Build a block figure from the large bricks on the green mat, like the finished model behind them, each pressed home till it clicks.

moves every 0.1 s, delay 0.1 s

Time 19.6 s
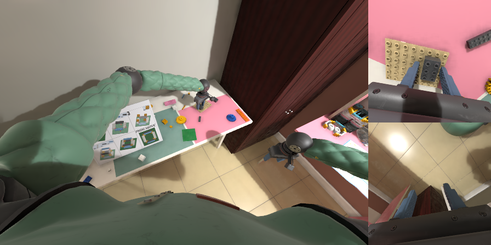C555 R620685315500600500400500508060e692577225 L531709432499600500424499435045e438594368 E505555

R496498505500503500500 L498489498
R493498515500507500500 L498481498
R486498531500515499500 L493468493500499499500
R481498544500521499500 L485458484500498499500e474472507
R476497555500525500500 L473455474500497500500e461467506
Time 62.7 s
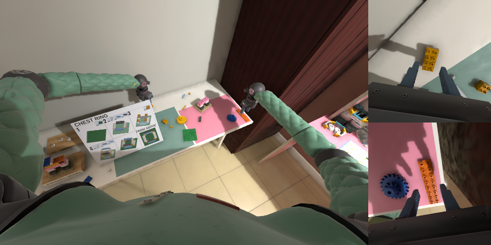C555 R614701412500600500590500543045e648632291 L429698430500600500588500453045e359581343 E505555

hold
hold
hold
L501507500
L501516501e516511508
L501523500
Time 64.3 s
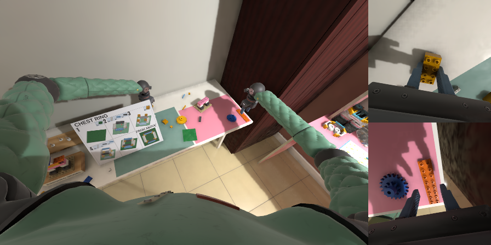C555 R614702412500600500590500543045e648633291 L430710430500600500588500453030e363587345 E505555

L502482499
L508469499500501500500
L518457500500502500500
L533456502500503500500
L546463502499504500500e525490520
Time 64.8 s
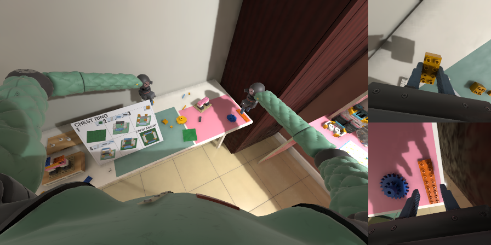C555 R614702412500600500590500543045e648633291 L435696431500600500587500451030e361582345 E505555

L557471503499506500500e535493525
L560477503500506500500e540498526
L560485502500506500500e544505525
L562488503500506500500e549507525
L563492503500506500500e552507524
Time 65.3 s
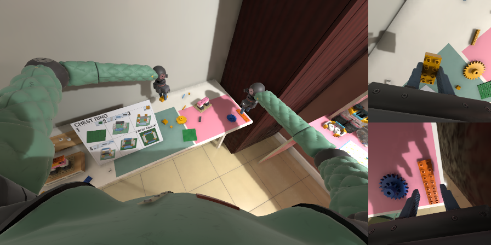C556 R613702412500600499590500543045e648633291 L464685433500600500582500443030e374577355 E505555

L563494503501506499500e553508522
L561497503501506499500
L561499503500506500500
L563501503500506500500
L562502503501506500500
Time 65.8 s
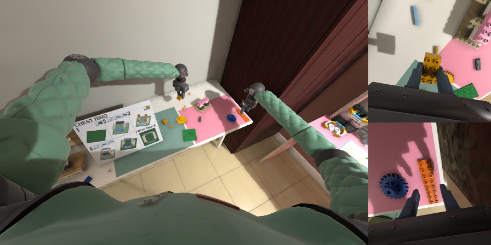C556 R613702412500600500590500543045e648633291 L497684435500600499575500434030e398580365 E505555

L562504503501507500500
L559505503501506500500
L556506502500506499500
L549507502500505499500
L536506501501503500500
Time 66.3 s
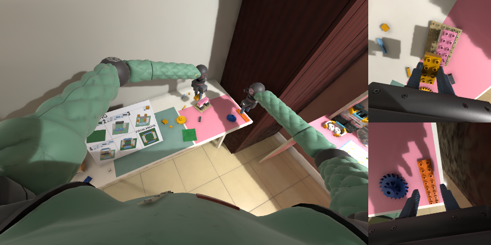C556 R613702412500600500590500543045e647633290 L528687437500600499567499426030e427585369 E505555

L523504500501502500500
L508502500
hold
hold
hold
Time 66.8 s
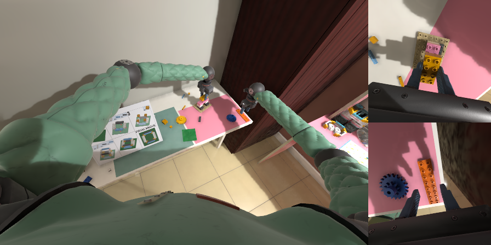C556 R612702412500600500590500543045e647633291 L537689437500600500565500424030e439588369 E505555

hold
hold
hold
L498498498
hold
hold
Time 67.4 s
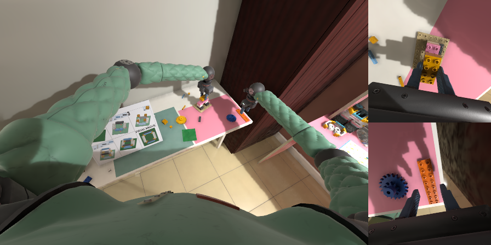C556 R612702412500600500590500543045e647632291 L537689437500600500565500424030e438588369 E505555

hold
hold
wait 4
L499502499
L499505499
L499507499
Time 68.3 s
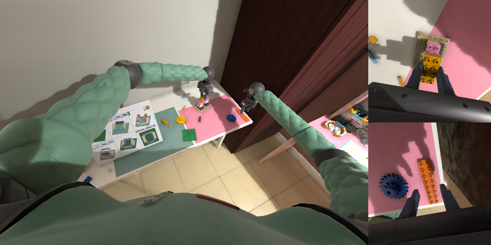C556 R613702412500600500590500543045e647633291 L537691437500600500565500424030e439589369 E505555

L498506500
L498506499
L498505499
L499505499
L499508499
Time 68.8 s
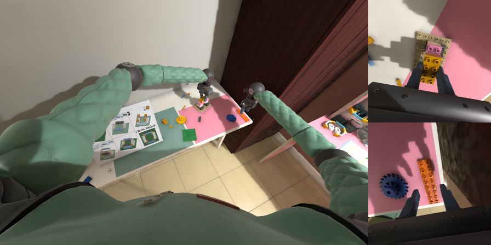C556 R613702412500600500590500543045e647633291 L537694437500600500565500424030e440590369 E505555

L498511498
L498514498
L498514498
hold
hold
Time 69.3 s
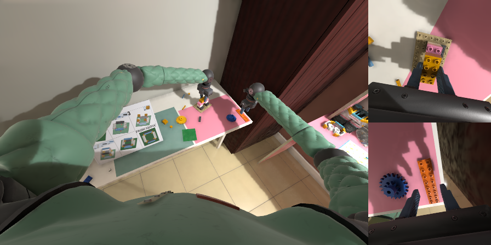C555 R613702413500600500590500543045e647633292 L537695439500600500565500424030e441591369 E505555

R500506499 L499505498
R500513498 L499499499
R500519498 L499498499
R500518498
R499513497
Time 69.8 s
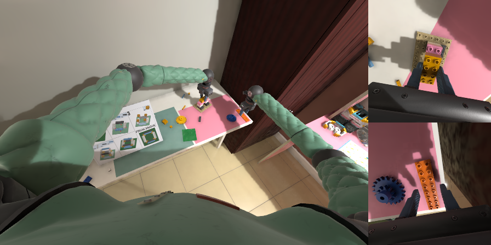C556 R613708412500600499590500543045e646634291 L537694438500600500565500424030e440591368 E505555

R499507497501500500460 L498498497500500500515
R499501498501501500460
R499499499500501500460
R499498500500500500460
R500499500500500500490
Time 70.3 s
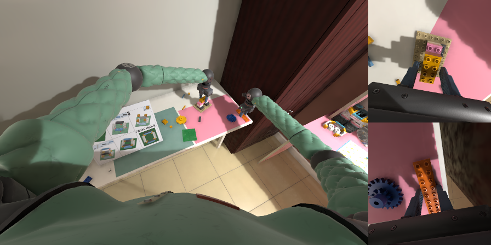C555 R613712412500600500590500543031e645635290 L537694437500600500565500424045e440591368 E505555

R500499499500500500490
R499497499500500500490 L499497499
R499491499 L499490499
R498482500 L496481499500499500500
R491468502500504500500 L482473495499493501500e490487504
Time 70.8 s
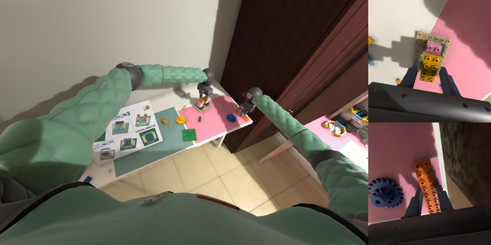C556 R613710412500600500590500543031e645635290 L537692437500600500565500424045e439590368 E505555

R481458504500509500500 L465470489498486502500
R467456509500515500500e482502521 L449475485497479502500
R455460513500521500500e471507527 L438483482496474502500
R447468516499524499500e463510532 L434491481495473502500
R445474518500526499500 L434494481495473503500
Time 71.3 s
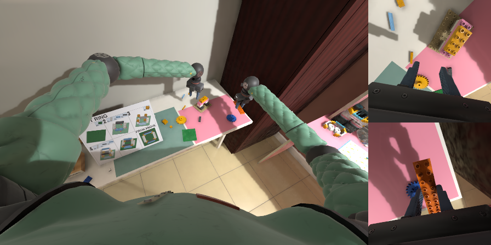C555 R598691417500600500598500519031e642634295 L514681431498600495586500450045e418581369 E505555

R443481518500528500500 L435497480494472502500
R442485519500529500500 L436498479494471502500
R441488519500529500500e454501536 L435500479494472501500
R439490518500529500500e455498535 L435501480495472500500
R440493518501529500500e458492536 L435502480495472500500
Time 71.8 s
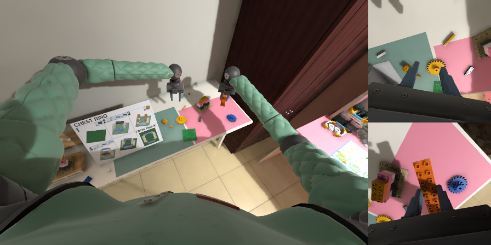C556 R569683427500600499595500469031e623639310 L482680421500599485600500497045e388579361 E505555

R440497518501529500500e455493534 L436504480494472500500
R444501518501527500500e452494531 L436505481494472499500
R451506515500524500500e458492528 L438507481495473498500
R468507511500517500500e470491522 L440507482496473498500
R482507506500510501500e478495514 L440509481495473498500
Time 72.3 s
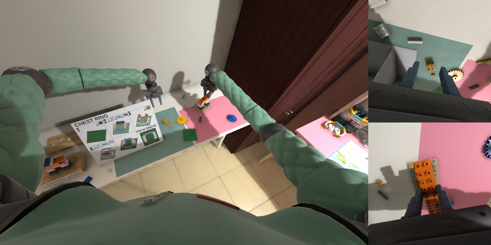C556 R541684436501600500570499429031e604636324 L450684411511597479589500546045e361579344 E505555

R494505501500505501500 L441511482496473497500
L444514483497474497500e469504467
L444519484497475497500e474505470
L452522486497478497500
L470522491498486498500
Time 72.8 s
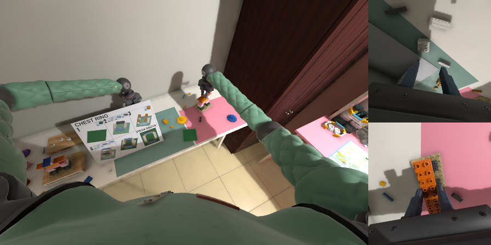C555 R539686437500600500565500424031e601636326 L417693403528594482555500583045e338580322 E505555

L485518495499493499500
L496508499
L500502499
L501498499501500500500
hold
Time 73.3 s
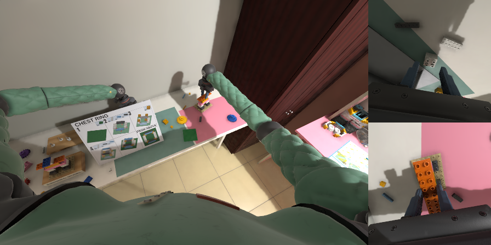C556 R539686437500600499566500424031e601635326 L413699402530594483550500587045e337582319 E505555

hold
hold
hold
L502498500
R502499499 L503498500
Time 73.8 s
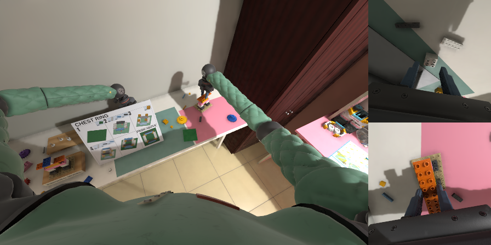C555 R539686437500600499566500424031e601636326 L413699402530594483550500587045e336582319 E505555

hold
hold
hold
R501498499 L501498499
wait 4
R501502498
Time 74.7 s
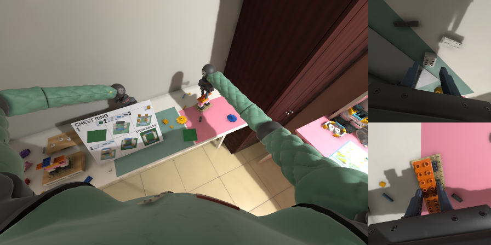C556 R539686437500600499566500424031e601635326 L414699402530594483550500587045e337582319 E505555

R501506498
R501508498
R501507499
R501506499
R501506498
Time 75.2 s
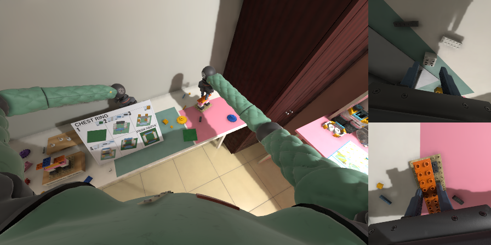C556 R539690437500600499566500424031e600636326 L414699402530594483550500587045e337582319 E505555

R501509498
R501513497
R501513497500500500500
hold
R501511497
